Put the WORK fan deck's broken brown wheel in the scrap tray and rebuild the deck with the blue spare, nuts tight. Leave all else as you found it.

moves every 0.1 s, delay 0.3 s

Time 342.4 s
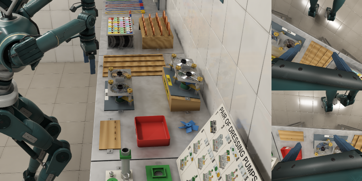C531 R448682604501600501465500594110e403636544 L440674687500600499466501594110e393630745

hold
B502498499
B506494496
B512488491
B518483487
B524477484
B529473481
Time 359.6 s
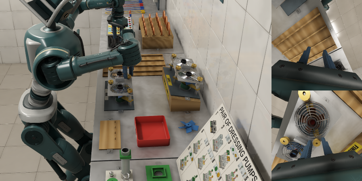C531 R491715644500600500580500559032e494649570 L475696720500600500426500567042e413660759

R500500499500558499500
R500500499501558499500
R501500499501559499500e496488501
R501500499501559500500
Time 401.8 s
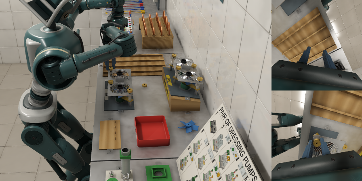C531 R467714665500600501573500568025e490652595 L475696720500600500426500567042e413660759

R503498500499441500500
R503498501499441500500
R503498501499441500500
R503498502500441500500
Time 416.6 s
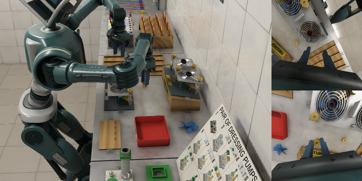C531 R514712612499600500462499593023e491661541 L478698661500600501426499567042e455638732

R499532501500513499500 L501517496
R499521501500508500500 L500510499
R500513500 L500505500
R500509501
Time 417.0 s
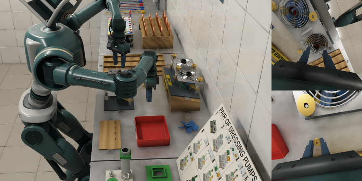C531 R516732610500600500493500600023e491670540 L479707653500600501426499567042e463640725

R500507501 L500501500
R500505500
hold
hold
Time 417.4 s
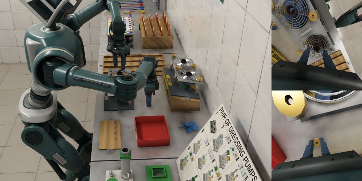C531 R516736610500600500495500600023e491673541 L478708653500600500426500567042e463641725

R500503500500500500500 L501508501
L502516502
L501517502e502506500
L501514501e501502501
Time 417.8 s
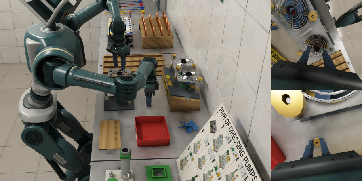C531 R516736610500600500495500600023e491673540 L479710653500600500426500567042e463642725

L500509500
L500505500
hold
hold
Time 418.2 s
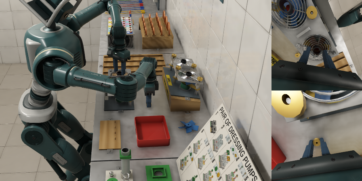C531 R516736610500600500495500600023e491673540 L479716653500600500426500567042e464644725

R500503500500500500511 L501500500499500500460
L501500500499500500460
L500500500500500500460
hold
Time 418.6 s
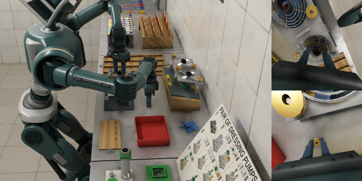C531 R516736610500600500495500600031e491673540 L479716653500600500426500567036e464644725

hold
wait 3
L500494500
R500498499 L500487500
R500490499 L500483500
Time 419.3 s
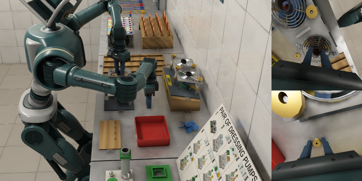C531 R516737610500600500495500600034e491673540 L479716653500600500426500567027e464644725

R500480500500500500494 L500482501
R500467500 L501482508
R499455501 L502483517
R495449507e501472505 L502489531
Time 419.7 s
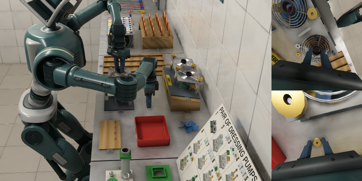C531 R516734610500600500495500600034e491671540 L479710653500600500426500567027e463641726

R489450515 L503496543
R478464528 L504500553
R469482539 L503501557e460515536
R464494544 L503501558e458514531
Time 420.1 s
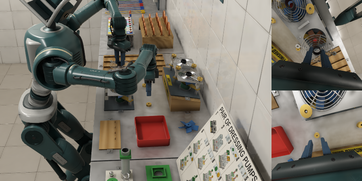C531 R514714612500600501495499600028e491660542 L480704663500600500426501567027e453643737

R463498546 L504500559
R463500546 L504500559501500501500
R463500546 L504503557
R465501544501500499500 L504514549
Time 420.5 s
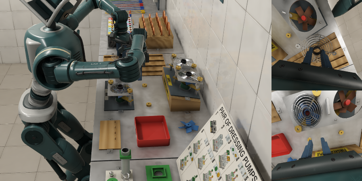C531 R500706629500600500495500600028e494656557 L481705688501600499426501567027e434650751

R469502539 L503523539
R477507529 L502525523
R485512519 L501522509
R493513509 L501514502
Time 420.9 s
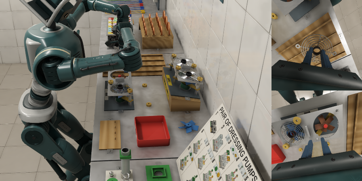C531 R483706650501600500495500600028e494655577 L483710713500600500426500567027e421658757

R498509502e500502502 L500508500
R500505500e500499499
R500502500 L500501499
R500501500
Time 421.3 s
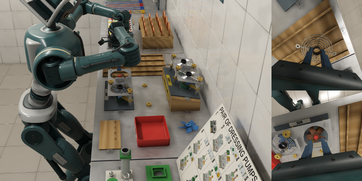C531 R478711656500600500495500600028e494657583 L483717716500600500426500567027e420660758

hold
L500500500
hold
R500501499
R501508498
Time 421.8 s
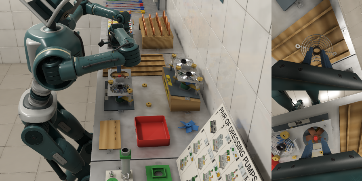C531 R478712656500600501495499600028e494657582 L483717716500600500426500567027e420661758

R502515497
R502517498
R501515499
R500510499
R500505500
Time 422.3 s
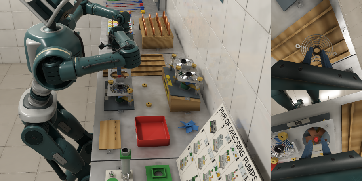C531 R479717655500600501495499600028e494659582 L483717716500600500426500567027e420661758

R500502500
hold
R500500500500500501472
hold
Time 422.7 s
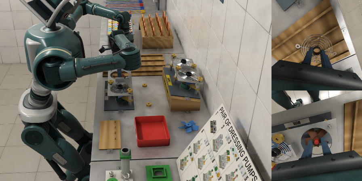C531 R479720655500600500495500600028e494661582 L483717716500600500426500567027e420661758

R500500500
hold
hold
R500498500
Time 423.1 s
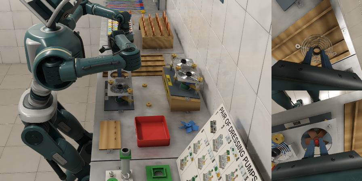C531 R479720654500600500495500600015e495661581 L483717716500600500426500567027e420661758

R500496500
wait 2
R500492500500500499500
R500488500
R500489500
R500491500
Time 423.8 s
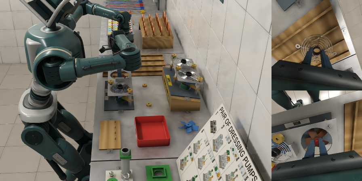C531 R479720654499600500495499600015e494660581 L483717716500600500426500567027e420661758

R500484500
R503477498
R514480493
R527487487
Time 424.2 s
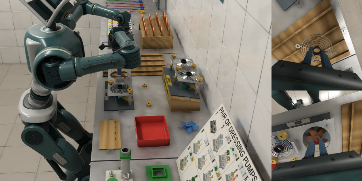C531 R479713655500600501495499600015e494657581 L483717716500600500426500567027e420661758

R539494482
R548499478499500500500
R550506476
R547515478
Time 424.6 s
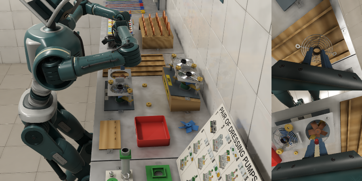C531 R490706649500600501495499600015e495655575 L483717716500600500426500567027e420661758

R535532484500500500500
R520547491
R508549496
R502542499
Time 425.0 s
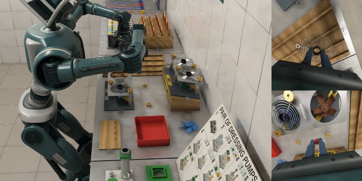C531 R510714640499600500495500600015e496660567 L483717716500600500426500567027e420661758

R499529500
R499519501
R500512501
R499509500
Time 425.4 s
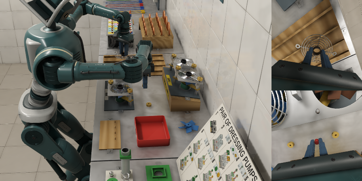C531 R512732639500600500495500600015e496670567 L483717716500600500426500567027e420661758

R499506500
R500504500
hold
hold
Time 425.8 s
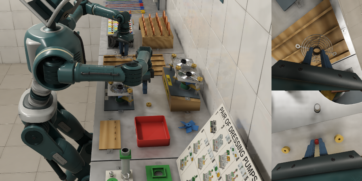C531 R512736640500600500495500600015e496672567 L483717716500600500426500567027e420661758

R501503500500500500513
hold
hold
hold
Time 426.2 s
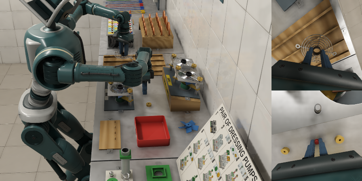C531 R512737639500600500495500600019e496672567 L483717716500600500426500567027e420661758

R499497500
R500489500
R500479500500500500510
R500465500
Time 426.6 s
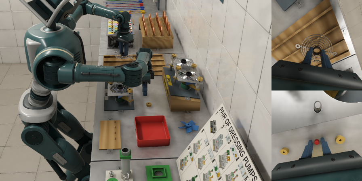C531 R512737640500600500495500600028e496672567 L483717716500600500426500567027e420661758

R499454500
R492448504
R481450509
R466465516
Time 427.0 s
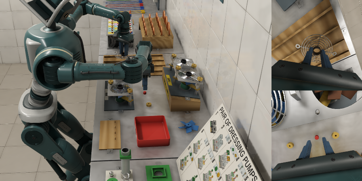C531 R512722640500600500495500600038e496665567 L483717716500600500426500567027e420661758

R453483522e498485518
R448495524
R451500523
R461509518
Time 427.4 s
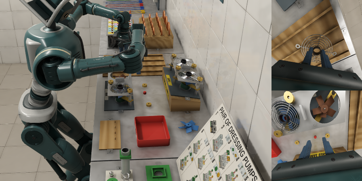C531 R498707646500600500494500600038e495656572 L483717716500600500426500567027e420660758

R473517512
R487517506
R496513502
R500508500
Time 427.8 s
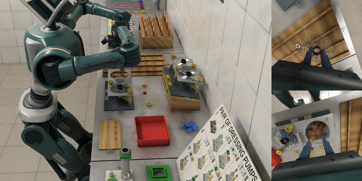C531 R479711654500600500494500600038e494656581 L483717716500600500426500567027e420660758

R500504500
hold
hold
hold
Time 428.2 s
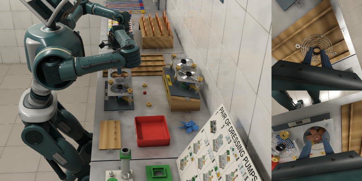C531 R479714655500600500495500600038e494658582 L483717716500600500426500567027e420660758

R501508500
R501516500
R500518500
R499515500
R500510500
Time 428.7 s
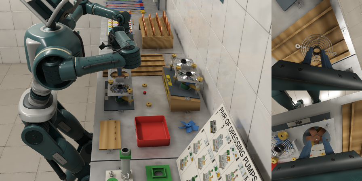C531 R479717655500600500495500600038e494660582 L483717716500600500426500567027e420660758

R500504501
R500501500
R500501500500500499462
hold
